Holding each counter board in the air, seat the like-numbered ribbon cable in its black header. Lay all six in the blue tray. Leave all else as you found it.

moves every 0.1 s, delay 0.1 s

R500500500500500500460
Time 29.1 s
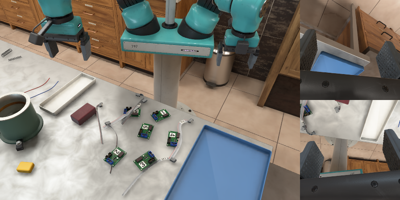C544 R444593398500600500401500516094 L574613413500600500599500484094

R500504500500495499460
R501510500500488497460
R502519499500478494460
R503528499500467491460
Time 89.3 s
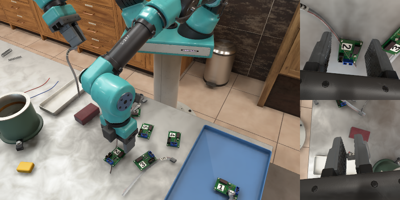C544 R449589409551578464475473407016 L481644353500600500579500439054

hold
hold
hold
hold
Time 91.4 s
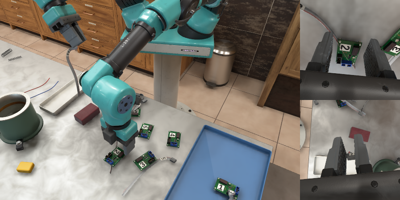C544 R449589409551578464475473407016 L481646352500600500580500440050

L500512499501500499500
L500507499500500499476
L500503500500500500500
L500501500
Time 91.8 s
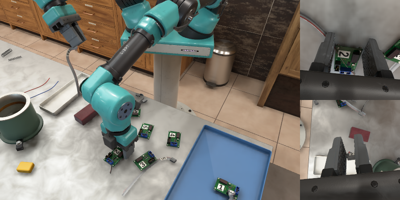C544 R449589409551578464475473407016 L481650351500600500580500440039

hold
L500500500
L500496500
L500491500500499500500
L500480501500497501500
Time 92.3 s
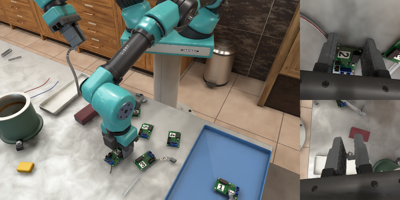C544 R449589409551578464475473407016 L481649351500600500580500440039

L501471502500493502500
L502466503501482505500
L502468504503472508500
L503470505505463510500
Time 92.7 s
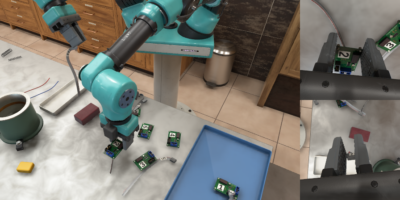C544 R449589409551578464475473407016 L482636352495600501590505457039

L503474505508457512500
L504476505510456512500
L504477506512457512500
L505477507514456512500
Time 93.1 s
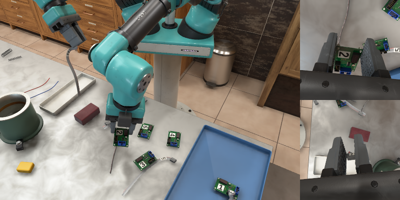C544 R449589409551578464475473407016 L483625355476597503595523521039

R501499500 L506477508517456512500
R509499499 L506477509519458512500
R521500496 L507477509521459511500
R536500493 L508478509523460511500
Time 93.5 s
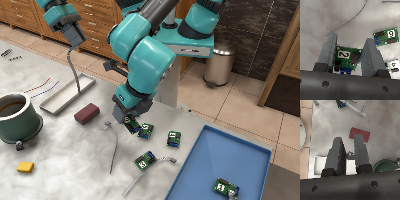C544 R452589408551578464475474407016 L485615358456589505556523579039

R549499490499500500500 L508478509525461511500
R557499488 L508479509527463510500
R560499488 L509479510529465510500
R562499487499500499500 L510478511531465511500
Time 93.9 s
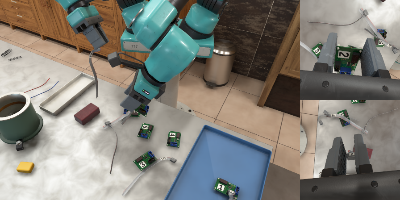C544 R474589404551578464475473407016 L489606362438579506499491600039

R561501486 L510479511533467511500
R558502484 L510480511535470510500
R556503483 L510480511536471510500
R545504483499500499500 L510481510534474509500
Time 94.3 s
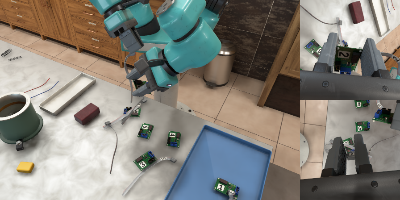C544 R500589397551578464475473407016 L493596367423563508459442571039

R536505484 L510483510533478508500
R523504488 L508487508526484507500
R512503492 L505492504517490505500
L502496502508496502500
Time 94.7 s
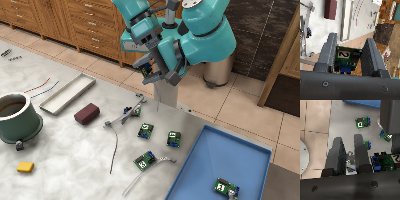C544 R514591391552577463475472407016 L497590371414551508453416525039

L501499501502499500500
hold
L500500500500500500500
R500500500
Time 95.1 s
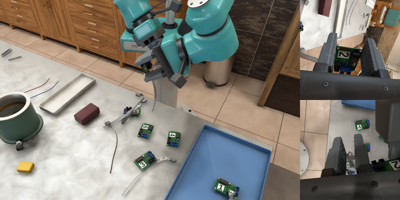C544 R514591391552577463475472407016 L497590372414550508453414520039

hold
hold
hold
hold
